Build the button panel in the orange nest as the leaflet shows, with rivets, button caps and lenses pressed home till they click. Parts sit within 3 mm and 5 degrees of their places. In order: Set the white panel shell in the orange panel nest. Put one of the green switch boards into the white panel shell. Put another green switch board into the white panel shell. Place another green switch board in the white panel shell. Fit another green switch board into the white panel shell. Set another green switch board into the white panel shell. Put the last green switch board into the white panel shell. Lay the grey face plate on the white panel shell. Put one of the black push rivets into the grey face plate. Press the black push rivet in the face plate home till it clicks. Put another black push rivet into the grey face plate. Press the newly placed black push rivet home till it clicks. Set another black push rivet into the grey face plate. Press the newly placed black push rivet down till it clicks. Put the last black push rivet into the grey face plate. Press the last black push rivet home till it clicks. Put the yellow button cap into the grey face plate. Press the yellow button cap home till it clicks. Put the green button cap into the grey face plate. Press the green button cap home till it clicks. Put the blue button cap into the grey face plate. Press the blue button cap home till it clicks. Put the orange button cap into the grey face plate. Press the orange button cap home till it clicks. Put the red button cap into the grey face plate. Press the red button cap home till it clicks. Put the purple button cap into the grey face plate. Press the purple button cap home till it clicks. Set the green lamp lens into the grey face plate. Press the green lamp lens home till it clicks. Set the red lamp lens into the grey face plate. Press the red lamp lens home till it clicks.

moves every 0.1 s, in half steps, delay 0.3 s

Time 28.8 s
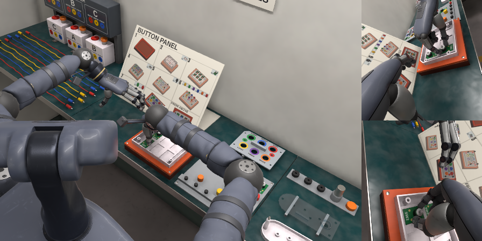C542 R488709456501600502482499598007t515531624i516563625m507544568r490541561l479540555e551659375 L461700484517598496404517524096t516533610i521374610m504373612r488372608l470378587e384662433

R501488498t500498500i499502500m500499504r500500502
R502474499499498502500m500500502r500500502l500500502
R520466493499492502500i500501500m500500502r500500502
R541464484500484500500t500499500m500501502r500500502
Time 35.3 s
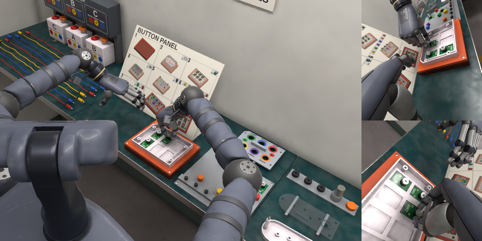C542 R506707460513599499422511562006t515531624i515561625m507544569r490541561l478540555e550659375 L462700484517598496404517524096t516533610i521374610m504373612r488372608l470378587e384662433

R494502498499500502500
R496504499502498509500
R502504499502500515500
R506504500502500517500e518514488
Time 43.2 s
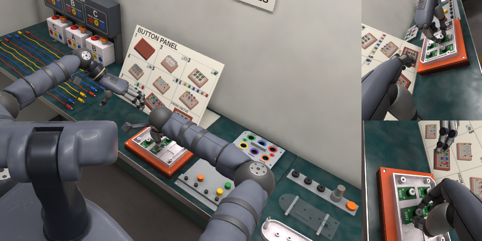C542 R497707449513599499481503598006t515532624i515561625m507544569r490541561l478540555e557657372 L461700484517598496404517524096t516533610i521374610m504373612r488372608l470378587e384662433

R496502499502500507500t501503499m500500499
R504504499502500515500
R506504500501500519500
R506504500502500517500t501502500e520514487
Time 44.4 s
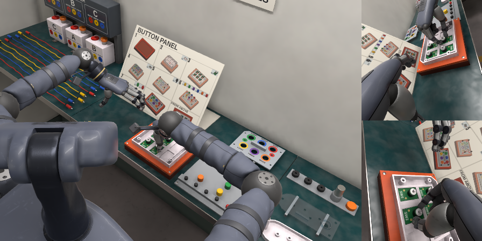C542 R497709449499600501482499598008t515530624i516563625m507544568r490541561l478540555e561661369 L462700484517598496404517524096t516533610i521374610m504373612r488372608l470378587e384663433

R504474499i500502500m500500501r500500501l500500501
R518466492m500500502r500500502l500500502
R541464484i499501500m500501503
R569476474t500499500i499501500m500500502r500500502l500500502
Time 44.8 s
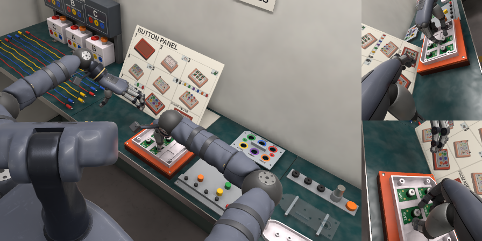C542 R497707449499600501482499598012t515528624i516565625m507544568r490541561l478540555e561661369 L462700484517598496404517524096t516533610i521374610m504373612r488372608l470378587e384663433

R587488467500498500500m500500502r500500502e563490446
R594496464m500500502
R594498464m499500502r500500502l501500501
R594500464498498499500m499500502
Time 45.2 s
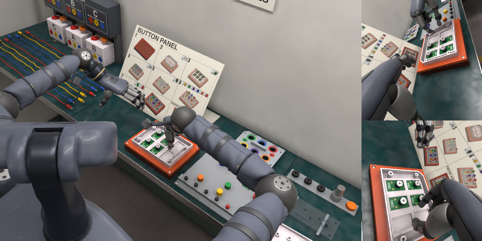C542 R509701445499600501481499598013t515527624i515567625m507544571r490541563l478540558e568658364 L461700484517598496404517524096t516533610i521374610m504373612r488372608l470378587e384663433

R594500464r500499501l500499501
R593500466m500500502l500499501e541500436
R593500466m500500501e537496435
R594500464e533500434
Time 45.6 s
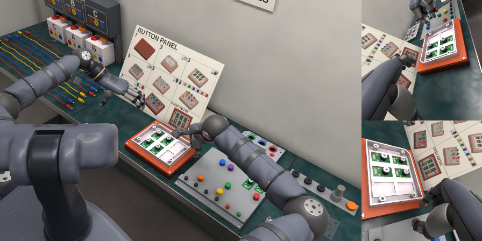C542 R530701437499600501480499598014t515527624i515567625m506544573r490541566l479540559e582658350 L462700484517598496404517524096t516533610i521374610m504373612r488372608l470378587e385663433

R594502464498498499500t500499501e529502435
R594502464
R591506466501498498500
R582514470
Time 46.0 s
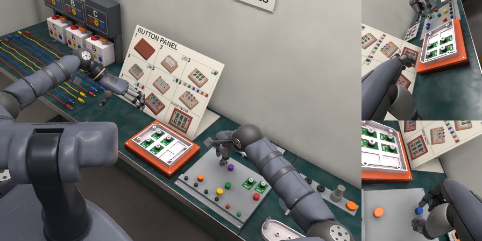C542 R548701430499600501480499598013t515527624i515567625m506543574r490540566l479539559e590658335 L462700484517598496404517524096t516533610i521374610m504373612r488372608l470378587e384663433

R571522473
R546530481498498499500
R523530491
R509518498
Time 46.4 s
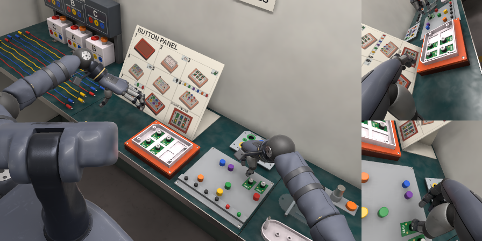C542 R568703422500600501478499598015t515526625i515567625m506543574r490540566l479539560e595660322 L462700484517598496404517524096t516533610i521374610m504373612r488372608l470378587e384663433

R502506501
hold
hold
R499514502
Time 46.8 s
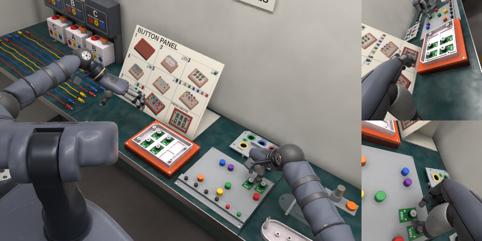C542 R575708420500600500478500597014t515526625i515567625m506543574r490540566l479539560e595662318 L462700484517598496404517524096t516533610i521374610m504373612r488372608l470378587e384663433

R498528506t500505500i500497500
R499532504t500506500i500496500
R499526502t500506500i500496500e499502502
R500516500i500496500
R500504500t501504499i501496499m500500499l500500499
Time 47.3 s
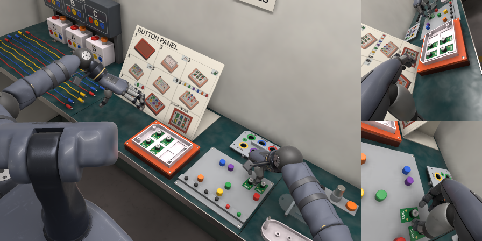C542 R575711420500600500478500597013t515527625i515567625m506543574r490540566l479539560e595664319 L462700484517598496404517524096t516533610i521374610m504373612r488372608l470378587e384663433

Rt501505498m500500497r500500498l500500498
Ri501496499r500500497l501500497
Rt500505499m500500497
Rm500500497r500500497l500501498
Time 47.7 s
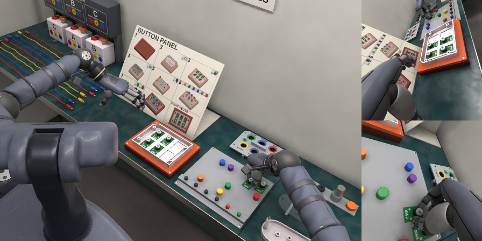C542 R575715421500600500478500597006t515532625i515563625m506544574r490540566l478539559e595664319 L462700484517598496404517524096t516533610i521374610m504373612r488372608l470378587e384663433

Rr500501498
Rl500501499
R500500500
R500488500
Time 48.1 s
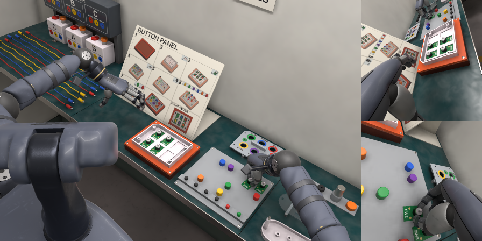C542 R575715421500600500478500597005t515533624i516562625m506544570r490540563l479539556e595664319 L462700484517598496404517524096t516533610i521374610m504373612r488372608l470378587e384663433

R498472499
R491450504
R479438511499498498500
R449448528499498496500
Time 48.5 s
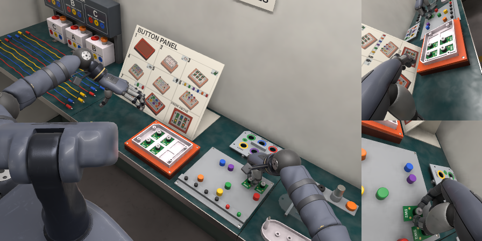C542 R575713421500600500478500597005t515533624i516563625m506544569r491541561l479540555e595664319 L462700484517598496404517524096t516533610i521374610m504373612r488372608l470378587e384663433

R423466542500498494500
R409484549500498494500e476486570
R407494548499498496500e471488571
R409498549499498496500e464490575
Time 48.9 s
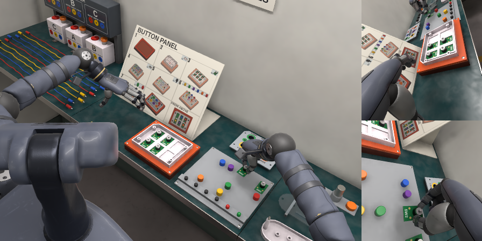C542 R567702425502600500477501597005t515533624i516563625m506544569r491541561l479540555e594660324 L462700484517598496404517524096t516533610i521374610m504373612r488372608l470378587e384663433

R409500549500498494500e457492578
R407500548502498494500e454492573
R407502548501498496500e448490573
R409500549499498496500
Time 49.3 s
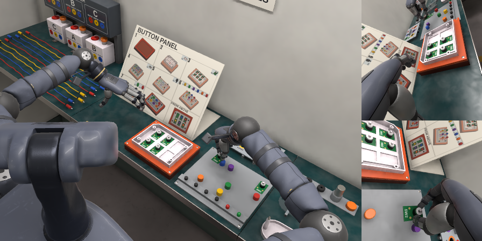C542 R547701436507600499475503597005t515533624i516563625m506544569r491541561l479540555e588657340 L462700484517598496404517524096t516533610i521374610m504373612r488372608l470378587e384663433

R411502549500496494500
R419512541
R436518533501498496500
R464524518501498496500
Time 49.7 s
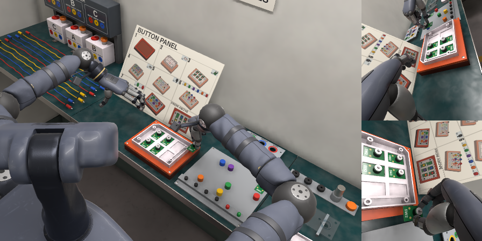C542 R526701447511599498473505596005t515533624i516563625m506544569r491541561l479540555e576655357 L462700484517598496404517524096t516533610i521374610m504373612r488372608l470378587e384663433

R488526505
R500516500
hold
hold
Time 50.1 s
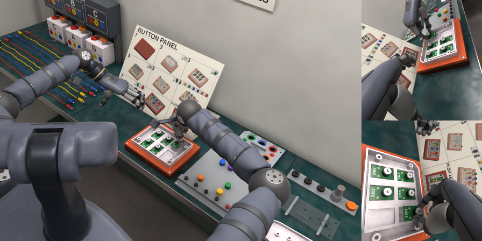C542 R515705453514599498472506596005t515533624i516563625m506544569r491541561l479540555e565656367 L461700484517598496404517524096t516533610i521374610m504373612r488372608l470378587e384663433

hold
R502504499500496500500
R503508497502492501500
R503508497502494501500
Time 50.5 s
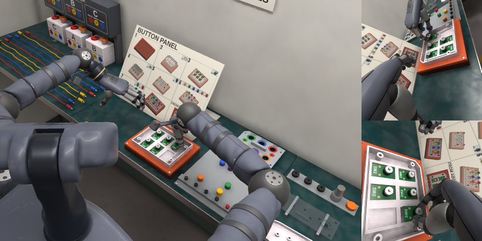C542 R515707453514599499472505596005t515533624i516563625m506544569r491541561l479540555e565658367 L462700484517598496404517524096t516533610i521374610m504373612r488372608l470378587e384663433

R500504500
R496502499
R492502498
R496504499500500506500
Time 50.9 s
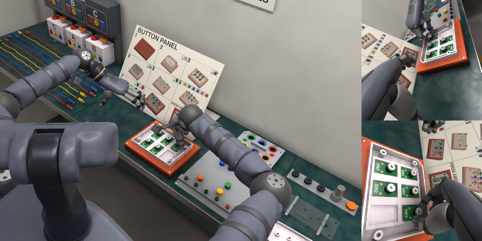C542 R515708453514599500468504595005t515533624i516563625m506544569r491541561l479540555e566659366 L462700484517598496404517524096t516533610i521374610m504373612r488372608l470378587e384663433

R502504499500500515500e513506489
R506504500501500519500t502504499i500496499m500500499r499500499
R506504500502500517500t502503499i500497499
R504502499501500511500t500501500i500499500m501500500r500501500
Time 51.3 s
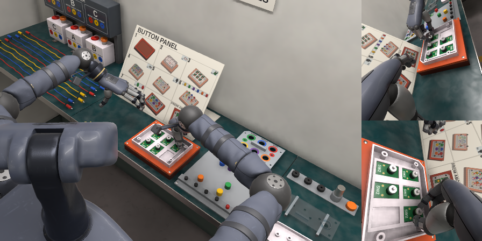C542 R514709453512599500468504595005t515533624i516563625m506544569r491541561l479540555e566660366 L461700484517598496404517524096t516533610i521374610m504373612r488372608l470378587e384663433

Rt499499500i500501500m500500501r501500500
R502502501t499497500i500502500
Rt499496500i500503500
Rt499495500i500503500
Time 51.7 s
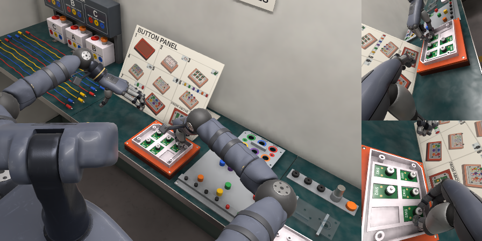C542 R515709453500600501468499595005t515533624i516563625m507544568r490541561l479540555e569662363 L462700484517598496404517524096t516533610i521374610m504373612r488372608l470378587e384663433

Ri500503500
R501498498t499495501i500503500
R501486498t500496501i500503500
R504472499t500496501i500501500
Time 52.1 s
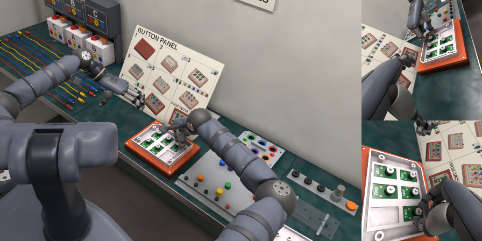C542 R515709453500600501468499595009t515531624i516566625m506544569r491541561l479540555e569662363 L461700484517598496404517524096t516533610i521374610m504373612r488372608l470378587e384663433

R523464490500504500500t500498500i499499500m500500502r499500502l500500502
R545464477500508500500m500499503
R572476463500512500500t500500499m500499503
R589490453500512500500m500500502r500500502l500500502
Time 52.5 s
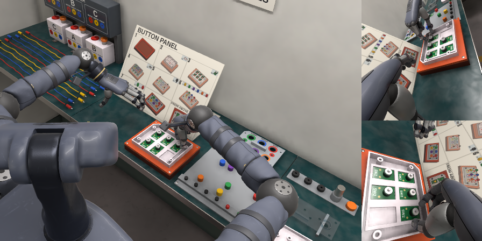C542 R516705452500600501468499595015t515526625i516568625m506544569r491541561l479540555e569661363 L461700484517598496404517524096t516533610i521374610m504373612r488372608l470378587e384663433

R595496450500512500500m500500502r500500502e554498433
R595498452499512502500m500501502r500500502e551492429
R593500452498514501500r500500502l500499501
R595500452498514499500
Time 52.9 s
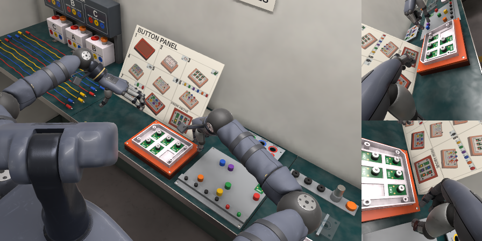C542 R533701443500600501477499597014t515526624i515568625m506543572r490541564l478540558e579659353 L462700484517598496404517524096t516533610i521374610m504373612r488372608l470378587e384663433

R595500452498512499500
R595500450498512499500l501499500
R595502452500514500500
R593504454500514500500e521494435
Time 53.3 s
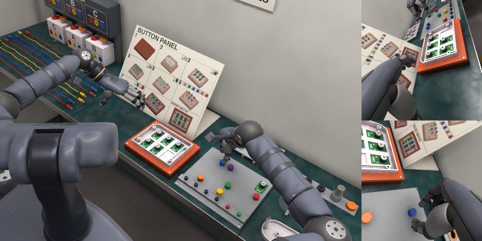C542 R554701433500600501487499599014t515526624i515567625m506543574r490541566l478540559e589658337 L462700484517598496404517524096t516533610i521374610m504373612r488372608l470378587e384663433

R586512456498512499500
R574520461498512499500
R550530476500512500500
R526532488500512500500
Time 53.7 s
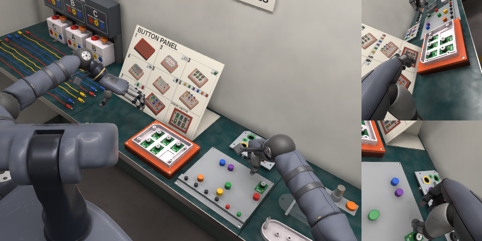C542 R572702423500600501496499600014t515526624i515567625m506544574r490541566l479539559e595659322 L462700484517598496404517524096t516533610i521374610m504373612r488372608l470378587e384663433

R510520494500508500500
R501506498
hold
hold
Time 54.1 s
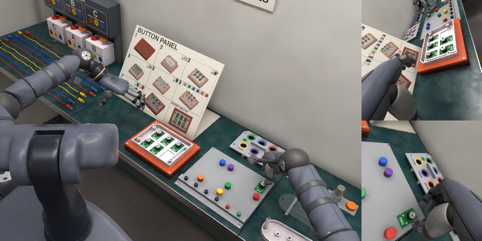C542 R584708417500600500506500600014t515526624i515567625m506544574r490541566l479539559e596661314 L462700484517598496404517524096t516533610i521374610m504373612r488372608l470378587e384663433

R499516502
R499530502t500503500i500496500
R500532500t500504500
R500524500i500495500
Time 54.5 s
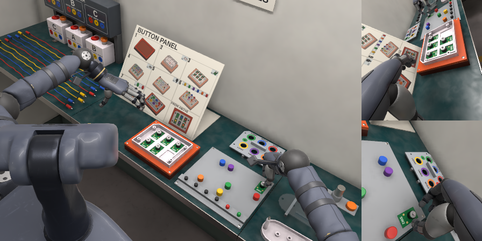C542 R584708417500600501506500600014t515526624i515567625m506544574r490541566l479539559e596661313 L462700484517598496404517524096t516533610i521374610m504373612r488372608l470378587e384663433

R500514500t500503500i500496500
R500508500t500503500
Rt500499500i500499500
Rt501503500i501496499m500500499r500500499l500501499
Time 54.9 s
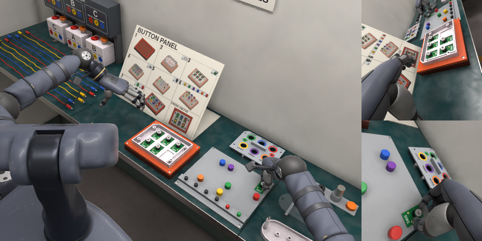C542 R584715417500600500506500600009t515530624i515563625m506544574r490541566l479539559e596663314 L462700484517598496404517524096t516533610i521374610m504373612r488372608l470378587e384663433

Rm500500497r500500497l500501498
Rt501504499i501495499l500500497
Rm500500497r500500497l500500498
Rm500500497r500500497l500501498
R500500500t500504499r500501498
R501488498
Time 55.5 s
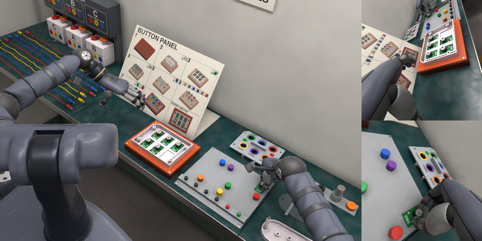C542 R584715417500600500506500600006t515531624i516560625m506544572r490541564l479540557e596664314 L462700484517598496404517524096t516533610i521374610m504373612r488372608l470378587e384663433

R496472499
R484452504499500498500
R466442510499500496500
R439452521499500496500e493474533
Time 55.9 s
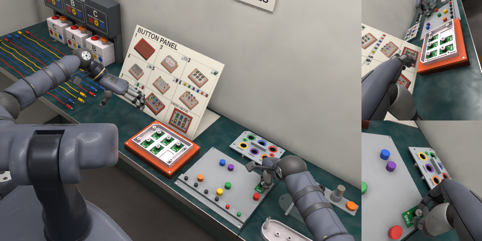C542 R584713417500600500506500600006t515531624i516560625m507544569r490541561l478541555e596663314 L462700484517598496404517524096t516533610i521374610m504373612r488372608l470378587e384663433

R414470527499500496500e489478551 Le500496500
R403486531499500496500
R401496530499500496500
R399496532499500496500
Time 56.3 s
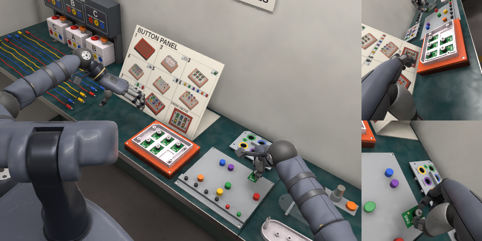C542 R574703420502600500506500600006t515531624i516560625m507544569r490541561l478541555e596659318 L462699484517598496404517524096t516533610i521374610m504373612r488372608l470378587e384662433

R399500530499500496500
R401500530501500496500e462492577
R401500530501500496500e455490577
R401500532499500496500e449494578
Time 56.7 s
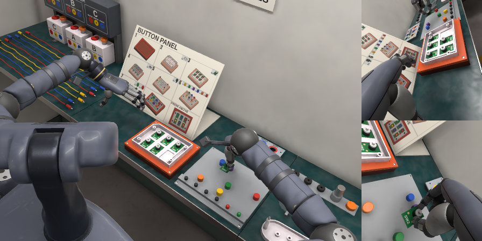C542 R552702427506600499506501600006t515531624i516560625m507544569r490541561l478541555e591658333 L462700484517598496404517524096t516533610i521374610m504373612r488372608l470378587e384663433

R401502530499500496500e443494576
R401502530501500496500e438494573
R403502531501500496500
R412506527501500496500
